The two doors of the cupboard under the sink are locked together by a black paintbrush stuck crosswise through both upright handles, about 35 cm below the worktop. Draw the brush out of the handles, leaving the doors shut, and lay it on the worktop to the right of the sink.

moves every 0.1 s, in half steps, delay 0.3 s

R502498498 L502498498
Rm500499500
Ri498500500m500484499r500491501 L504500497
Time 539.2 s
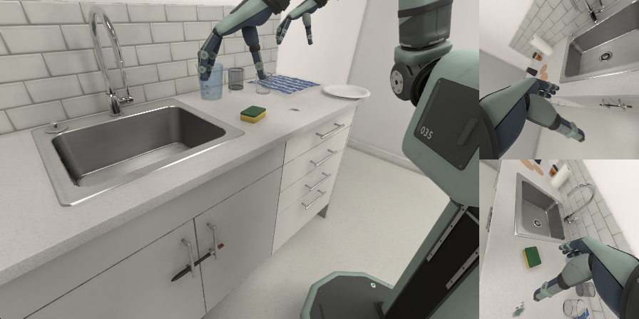C532 R544520462500600500400500504081t513490603i518589604m503590605r489590602e589463405 L499523360500600500600500495081t513510603i518411604m503411605r489410602e569472308

Ri496500500m500463488r500464495 L504500497
R504498497i496500500m501453468r502446473
Ri497500500m502465463r502457456
Rr502481461
Rr501497479
Rm500499494
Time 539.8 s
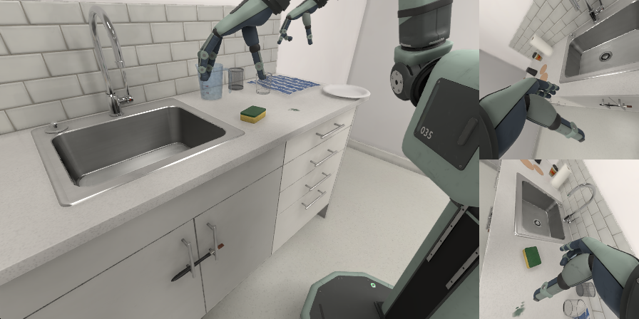C532 R544520462500600500400500504063t513490603i514589604m504541577r491536577e589463405 L499523360500600500600500495081t513510603i518411604m503411605r489410602e569472308

Rm500500496r500500497
R508504497500498500500t500503501i500497501m500500497
R518512497500494498500t500507501i500493501
R534530498499488496500t500510501i500491501e517496515
R550548497499482494500t500511500i500490500e518496523
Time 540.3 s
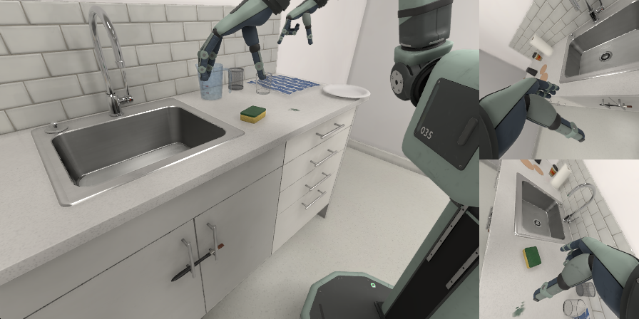C532 R544520462500600500400500504061t513489603i513589604m505537563r492534556e589463405 L499523360500600500600500495081t513510603i518411604m503411605r489410602e569472308

R564564495497476492500t500511500i500490500
R570576494498472490500t500511500i500490500
R567582490501470492500t500511500i500489500
R565584488501470494500t500511500i500489500
R563586489501470494500t500510500i500489500
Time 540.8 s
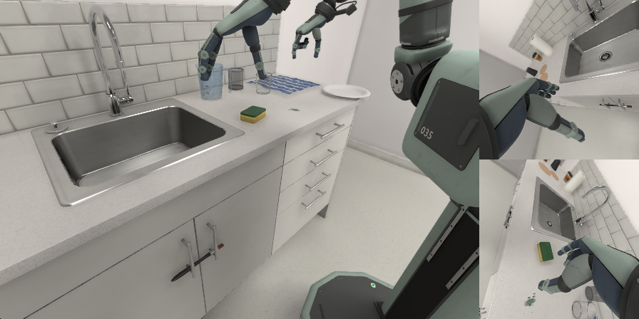C532 R558534462506600499401506486036t513506605i513572605m505536563r492534555e592463411 L499523360500600500600500495081t513510603i518411604m503411605r489410602e569472308

R563590487501470494500t500508500i500495500e465526553
R558590486503470495500t500502500i500496500
R554592486503470495500t500503500i500497500
R550594485504470497500t500503499i500495499
R547596481506468499500t501514497i501486497m500500498r500500498
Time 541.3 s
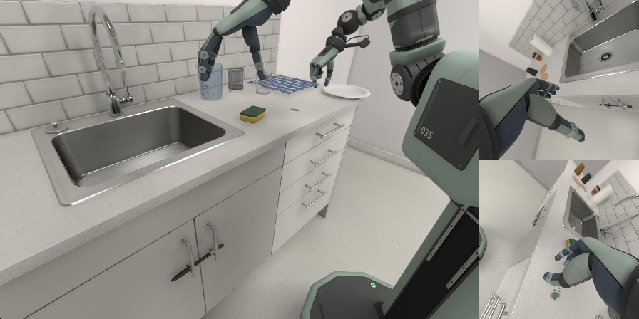C532 R574558459511599502409511460016t513519605i513560605m505536563r492534555e585468423 L499523360500600500600500495081t513510603i518411604m503411605r489410602e569472308

R543596480508468499500t499500500i499500500m500501500r501500500
R539598477508466499500t500506499i500495499m500500499r500500499e467564565
R534602476506466501500t499495501i499507501m500500501r500500501e471572568
R530602474509466503500t500496501e482576568
R523602471509464505500e487578563
